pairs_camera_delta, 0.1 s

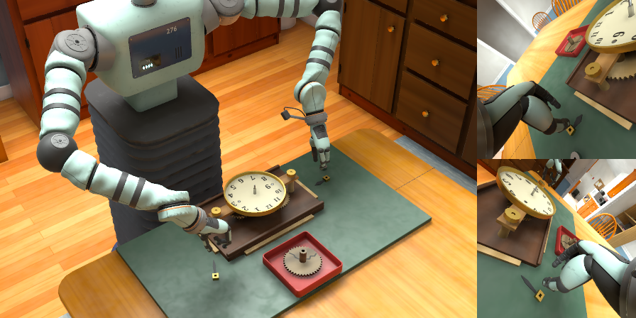R -53 219 1580, 3 77 64, 97 -17 17, 14, tips 13 20 105, 13 57 105, 6 37 62. L 231 10 1821, 3 77 64, -37 -58 72, 14, tips 12 -21 104, 12 -58 105, 5 -37 62. Base. Camera 1264, -3 -77 -63

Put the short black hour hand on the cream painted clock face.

R: position x=-6 y=+35 z=-4 rotation rx=-0.4 ry=+4.8 rz=+3.6 grip=+1 thumb thumb_x=+0 thumb_y=-1 thumb_z=+0 index index_x=+0 index_y=+0 index_z=+0 middle middle_x=-1 middle_y=+0 middle_z=+0 | L: position x=+21 y=+14 z=+23 rotation rx=-0.4 ry=-8.2 rz=-7.3 grip=-1 thumb thumb_x=+0 thumb_y=+0 thumb_z=+0 index index_x=+1 index_y=+0 index_z=+0 middle middle_x=+0 middle_y=+0 middle_z=-1 | base forward=+0 left=+0 turn_left=+0.0
